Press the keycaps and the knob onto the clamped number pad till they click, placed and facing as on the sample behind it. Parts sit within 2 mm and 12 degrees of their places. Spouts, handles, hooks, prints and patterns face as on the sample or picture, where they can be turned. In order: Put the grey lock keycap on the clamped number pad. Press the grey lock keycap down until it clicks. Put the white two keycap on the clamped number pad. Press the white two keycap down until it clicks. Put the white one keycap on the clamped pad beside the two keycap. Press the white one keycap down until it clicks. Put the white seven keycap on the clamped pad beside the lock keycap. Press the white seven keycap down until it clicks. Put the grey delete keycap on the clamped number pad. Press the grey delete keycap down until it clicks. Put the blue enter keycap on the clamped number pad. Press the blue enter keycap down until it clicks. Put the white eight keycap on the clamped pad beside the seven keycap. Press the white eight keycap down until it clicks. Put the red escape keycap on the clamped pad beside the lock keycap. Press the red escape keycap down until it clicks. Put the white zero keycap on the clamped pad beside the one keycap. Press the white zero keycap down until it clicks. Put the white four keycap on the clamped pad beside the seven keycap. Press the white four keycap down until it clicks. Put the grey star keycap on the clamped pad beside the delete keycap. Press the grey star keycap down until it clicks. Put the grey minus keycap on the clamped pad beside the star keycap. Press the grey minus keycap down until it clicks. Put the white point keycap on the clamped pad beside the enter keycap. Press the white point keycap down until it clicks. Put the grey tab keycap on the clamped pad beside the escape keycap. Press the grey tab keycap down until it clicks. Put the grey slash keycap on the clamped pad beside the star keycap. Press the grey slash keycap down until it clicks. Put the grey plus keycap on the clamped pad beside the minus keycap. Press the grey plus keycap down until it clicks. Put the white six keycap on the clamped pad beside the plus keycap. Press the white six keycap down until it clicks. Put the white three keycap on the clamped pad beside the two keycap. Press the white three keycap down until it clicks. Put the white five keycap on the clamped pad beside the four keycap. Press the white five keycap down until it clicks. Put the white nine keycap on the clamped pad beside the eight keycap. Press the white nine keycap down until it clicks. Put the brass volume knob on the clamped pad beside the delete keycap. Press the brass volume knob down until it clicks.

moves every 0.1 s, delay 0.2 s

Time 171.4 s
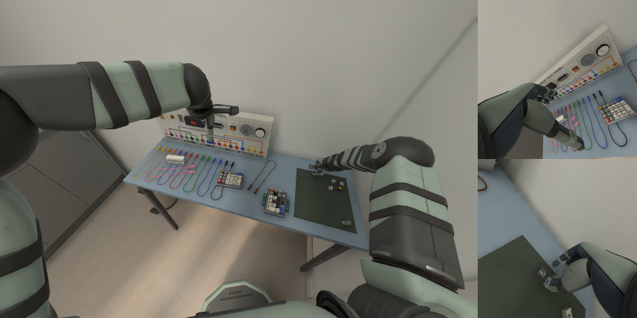C547 R599663376500600500528500596014t513520604i513558605m506537562r492534556e582563306 L476581357500600499511499401081t513510603i518411604m503411605r489410602e445516272

R499505499
hold
hold
hold
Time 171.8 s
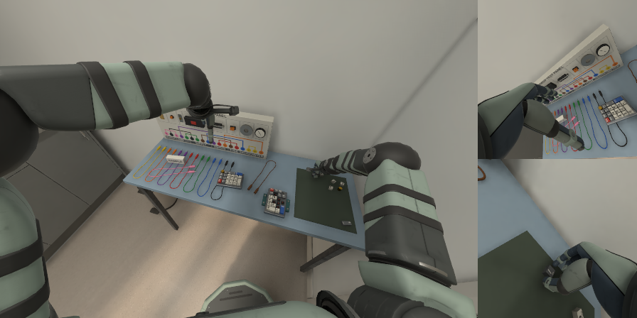C547 R599667376500600500528500596014t513520604i513558605m506537562r492534556e581565306 L476581356500600499511499401081t513510603i518411604m503411605r489410602e445516272

hold
R499499498t500501500i500498500
Rt500504500i500495500
Ri500495500
Rt500504500i500495500
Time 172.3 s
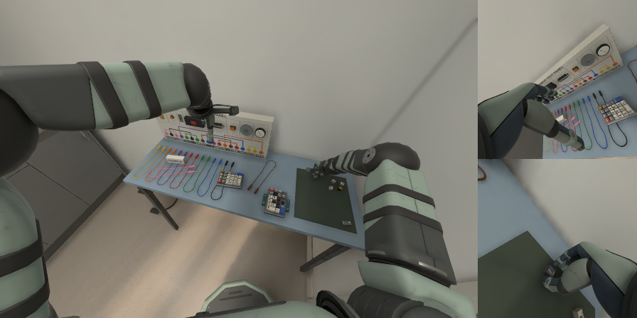C547 R599667376500600500528500596011t513522604i513555606m506537562r492534556e581565306 L476581356500600499511499401081t513510603i518411604m503411605r489410602e445516272

Rt500504500i500494500
Rt500504500i501494500
Rt500500499i500498500
Rt500504499i501495498m500500499r500500499
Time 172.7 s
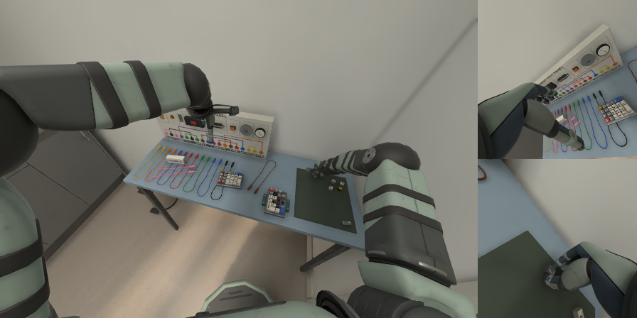C547 R599667376500600500528500596006t513525605i513551606m506537562r492534556e581565306 L476581356500600499511499401081t513510603i518411604m503411605r489410602e445516272

R499497499m500500498r500500498
R499488499t501506499i501495498m500500497r500500497
R499477499
R497474497500502500500m500500498r500500498
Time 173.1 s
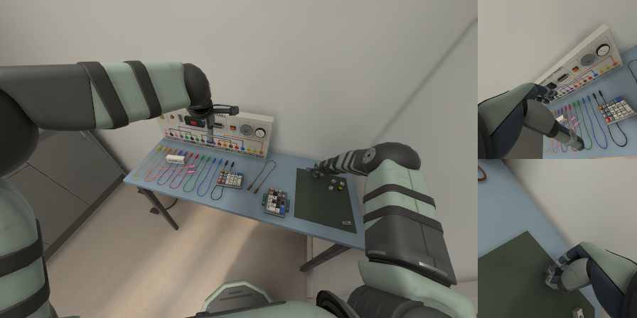C547 R599665376500600500528500596006t513525604i513550605m506537560r492534554e581564306 L476581356500600499511499401081t513510603i518411604m503411605r489410602e445516271

R493478495500505500500r500501498
R484484490500512500500e492483499
R474489485500520500500e485483501
R462493478499530500500e472487507
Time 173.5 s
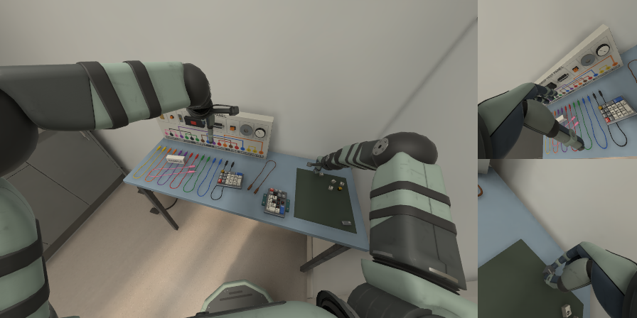C547 R596657375500600500536500593006t513525604i513550605m506537558r492535551e580555304 L476581356500600499511499401081t513510603i518411604m503411605r489410602e445516272

R453496473499536500500e459493512
R448498470500540500500
R446500468500542500500
R447500468499543500500
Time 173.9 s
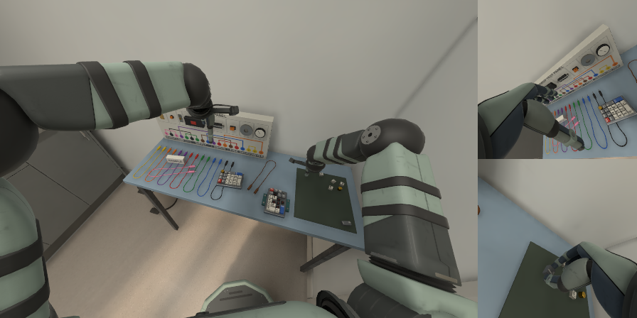C547 R579655365500600500575500566006t513525604i513550605m506537558r492535551e566551308 L476581356500600499511499401081t513510603i518411604m503411605r489410602e445516272

R448501468499543500500
R448503468499543500500
R450504470499540500500e451522502
R457504474499534500500e454517498
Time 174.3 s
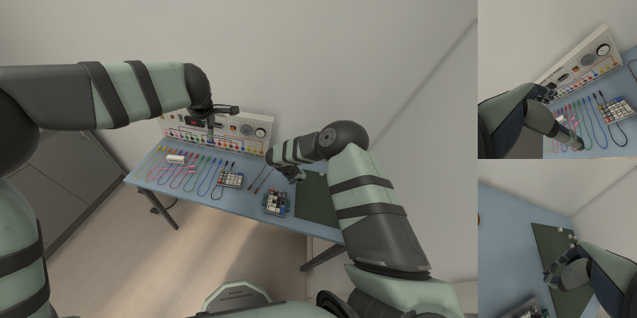C547 R555655352500600500600500505006t513525604i513550605m506537558r492535551e548557311 L477581356500600499511499401081t513510603i518411604m503411605r489410602e446516272

R466503479500527500500e463512496
R479502487500517500500e477507496
R490502493500508500500e488506498
R497501497500503501500e493503499
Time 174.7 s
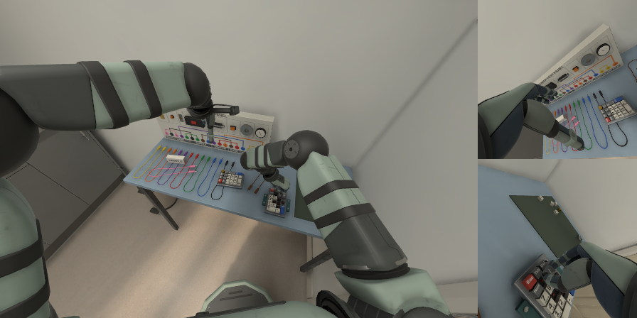C547 R544656345501600500596500473006t513525604i513550605m506537558r492535551e533561310 L477581356500600499511499401081t513510603i518411604m503411605r489410602e446516272

Re498502500
hold
hold
hold
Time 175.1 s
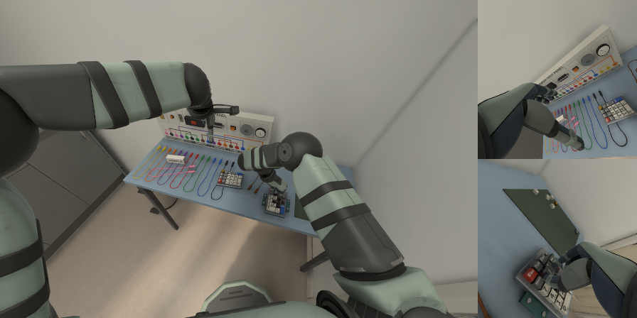C547 R542657345500600500595500470006t513525604i513550605m506537558r492535551e532561310 L477581356500600499511499401081t513510603i518411604m503411605r489410602e446516272

hold
R501499499
R502499499
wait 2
R500499498
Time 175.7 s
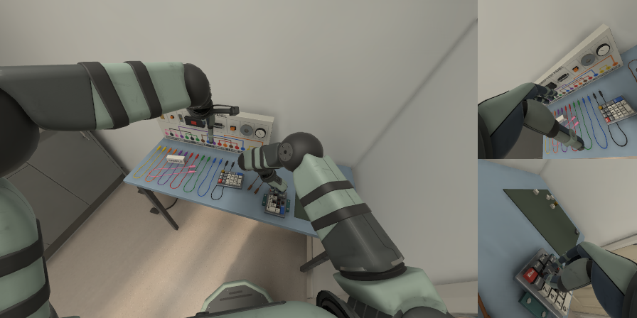C547 R543657345500600500595500470006t513525604i513550605m506537558r492535551e533561310 L477581356500600499511499401081t513510603i518411604m503411605r489410602e446516272

hold
R500501498
R500504498500502500500
R500505498
R500504498
hold
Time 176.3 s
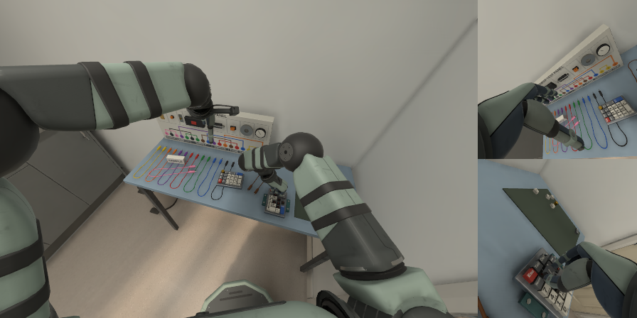C547 R543658344500600500595500469006t513525604i513550605m506537558r492535551e532562310 L477581356500600499511499401081t513510603i518411604m503411605r489410602e446516272

R500501498
hold
hold
hold
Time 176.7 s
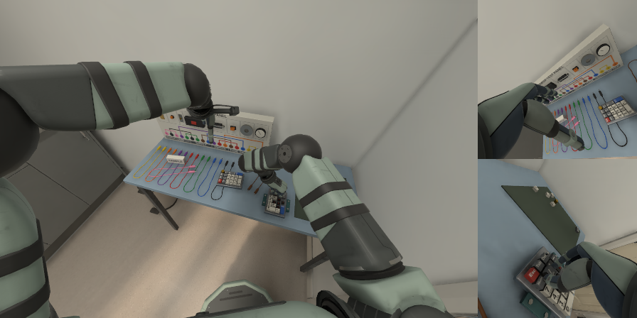C547 R543659344500600500595500469006t513525604i513550605m506537558r492535551e532563311 L477581356500600499511499401081t513510603i518411604m503411605r489410602e446516272

Rt500503500i500498500
R501500499t499500500i500499500
Rt500499500i500501500
hold
Rt501499500i500501500
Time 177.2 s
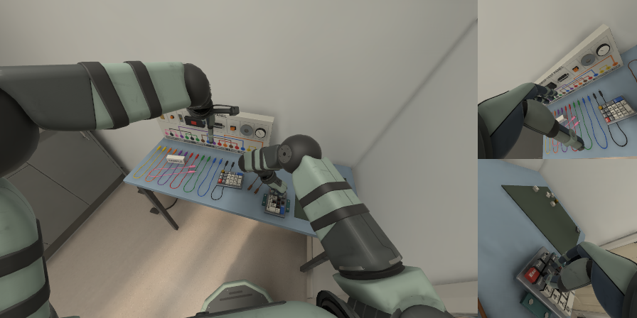C547 R543659344500600500595500469008t512524605i513551606m506537558r492535551e532563311 L477581356500600499511499401081t513510603i518411604m503411605r489410602e446516272

Rt501499500i500501500
R500498499t500495500i500505500
R499497499t500496500i500506500m500500502r500499502
R499497499t499498500m500499503r500499503
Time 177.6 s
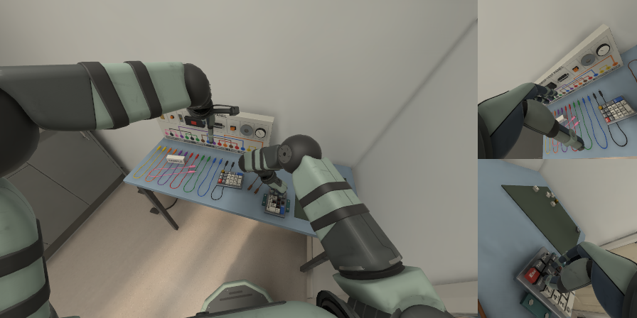C547 R543659344500600500595500469012t513521605i513554606m506537558r492535551e532563311 L477581356500600499511499401081t513510603i518411604m503411605r489410602e446516272

R497497499501500502500r500499503
R494497500502500506500i499501500m499500502r500500502
R491496501503500509500r500500502
R491497501502500508500m500501501
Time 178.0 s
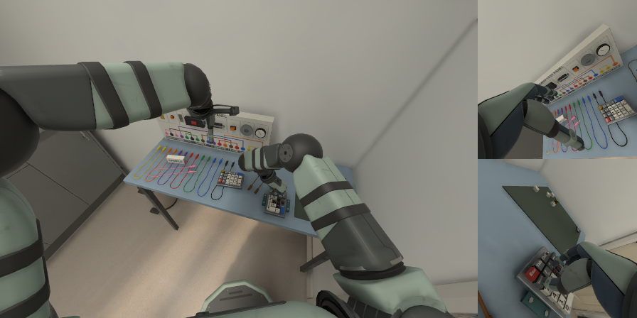C547 R542658345496600502595504469014t512520605i513558606m506536561r492534554e534561311 L477581356500600499511499401081t513510603i518411604m503411605r489410602e446516272

R493498500502500506500
R496499500
R498499500501500502500
R499499499
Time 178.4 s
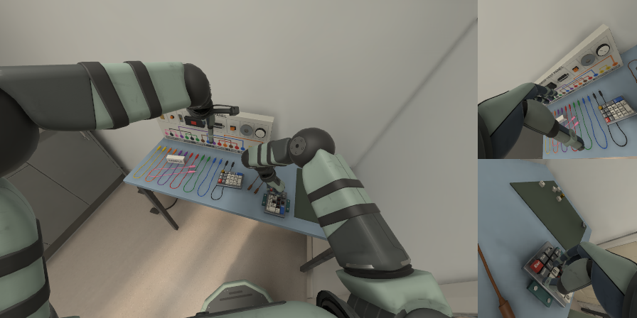C547 R538658346487599504594513469014t512520605i512558606m506537562r492534556e538559311 L477581356500600499511499401081t513510603i518411604m503411605r489410602e446516272

hold
hold
R500502498
R500505498
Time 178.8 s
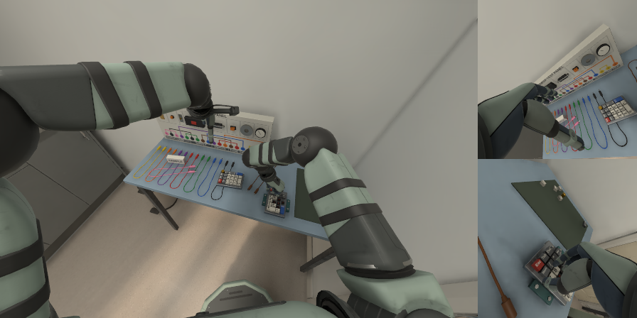C547 R538658346487599505594514469015t512520605i512558606m506537562r492534556e539558311 L477581356500600499511499401081t513510603i518411604m503411605r489410602e446516272

R500506498
R500506499
R500508499
R499511499
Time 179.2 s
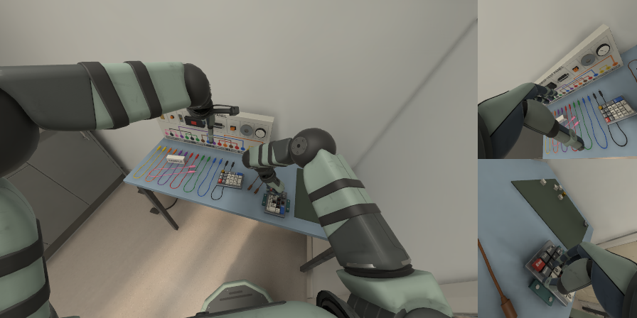C547 R539659346487599505594514469014t512520605i512556605m506537562r492534556e539560312 L477581357500600499511499401081t513510603i518411604m503411605r489410602e446516272

R499513500
R498514500499500501500i500504501
R497514500i500506502
Ri500508502
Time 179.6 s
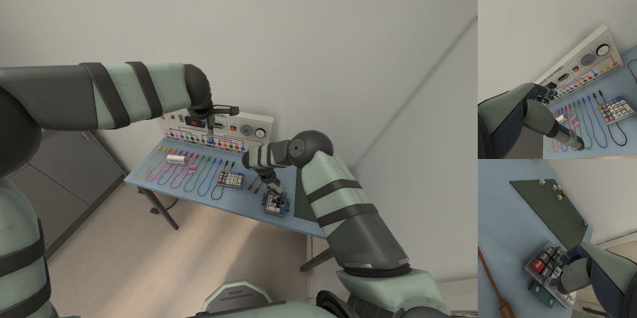C547 R539660347489599505594512468012t512520605i513553604m506537562r492534556e538562313 L477581357500600500511500401081t513510603i518411604m503411605r489410602e446516274

Ri500509503
Ri500510503
R497512500i500511503
R497504500i500511503
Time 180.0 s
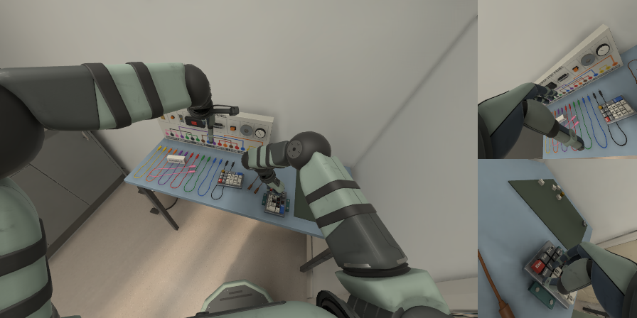C547 R539660347489599505594512468012t512520605i513554604m506537562r492534556e537562313 L477581358500600500511500401081t513510603i518411604m503411605r489410602e446516274

R497495500i499512503
R499492500i499511502
R502491498500501501500
R506491494500503500500i500496499
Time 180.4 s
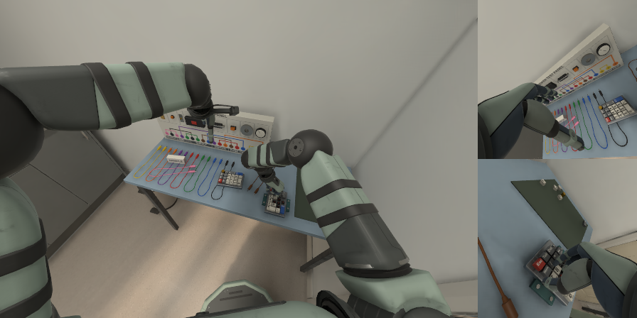C547 R538658346488599504594513469018t512520605i512565607m506537562r492534556e538559311 L477582357500600499511499401081t513510603i518411604m503411605r489410602e446516272

R512491491500506500500i500493499
R524494487500512499500i500493499
R536497484500518498500
R546499480499523498500
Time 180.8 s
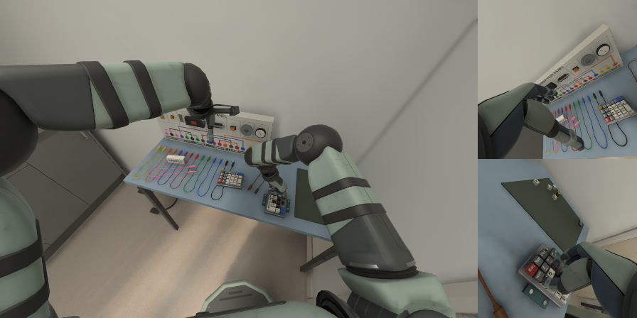C547 R543655343488599505591513460016t512520605i512560606m506537562r492534556e543556311 L477581356500600499511500401081t513510603i518411604m503411605r489410602e446516272

R550499477498525498500
R553499474498527498500
R553499474498527498500
R552499475498527498500
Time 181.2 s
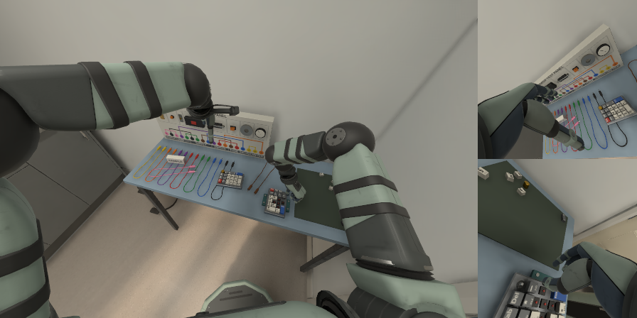C547 R563655334493600507572509431015t512520605i512559606m506537562r492534556e561555310 L477581356500600499511499401081t513510603i518411604m503411605r489410602e445516271

R552499476497527498500
R553500475497527498500e535505489
R552500476497526499500e530503488
R551500476497526499500
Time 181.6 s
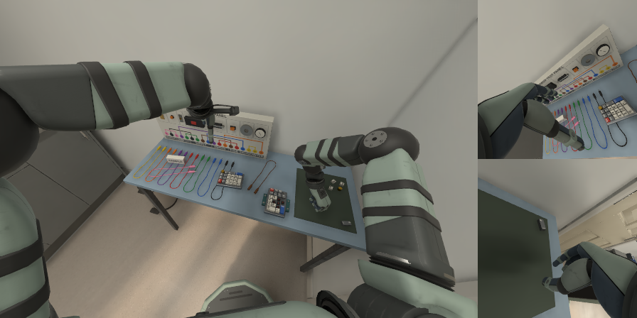C547 R585655324498600505540505409015t512520605i512559606m506537562r492534556e578556306 L476581356500600499511499401081t513510603i518411604m503411605r489410602e445516272

R549499477497525499500
R542500480498522499500
R533501484499517500500
R519500490499510500500
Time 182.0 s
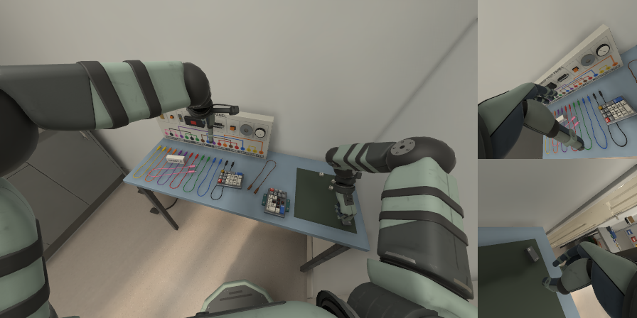C547 R605655315500600501506501400015t512520605i512559606m506537562r492534556e589559300 L476581357500600499511499401081t513510603i518411604m503411605r489410602e445516272

R509499494499505500500
hold
hold
hold
